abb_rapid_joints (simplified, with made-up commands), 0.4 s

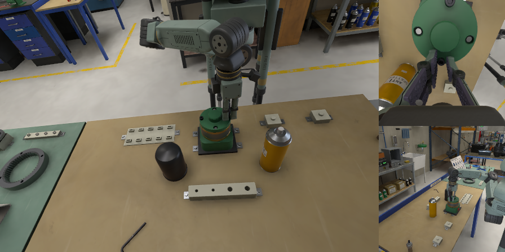R joints 67 114 -64 118 -57 99 -50, 587 3 142, 0 0 -100, -94 -33 0, 17. Torso joints 555. Base. Camera 1030 45 600, -61 -26 -75, -22 96 -15
MoveAbsJ [66.9,113.7,-64.5,118.0,-56.8,99.3,-50.2], v10, fine, tool0;
g_MoveTo 16.6;
Set_torso [554.6];
Set_base [0.0,0.0,0.0];

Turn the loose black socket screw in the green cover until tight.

MoveAbsJ [64.0,108.5,-61.9,118.0,-59.8,104.4,-70.2], v60, fine, tool0;
g_MoveTo 16.9;
Set_base [0.0,0.1,0.0];
